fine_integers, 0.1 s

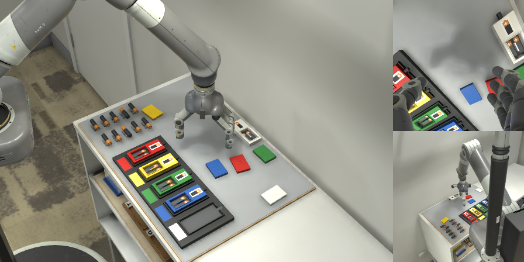R 644 -13 86, -1 -1 -100, 92 -38 -1, 125, tips 0 -75 176, 30 73 178, 0 73 179, -30 74 178. Base. Camera 299 -1163 1248, 19 70 -69, 96 -29 -2
64438,-1334,8598,26118,17451,-173,12517,0,-7503,17564,3034,7342,17845,0,7343,17862,-3034,7388,17795,0,0,0

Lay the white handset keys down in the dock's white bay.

68759,-360,8584,23582,20680,14,12646,0,-7598,17548,3034,7380,17839,0,7384,17855,-3034,7413,17777,-3,0,1
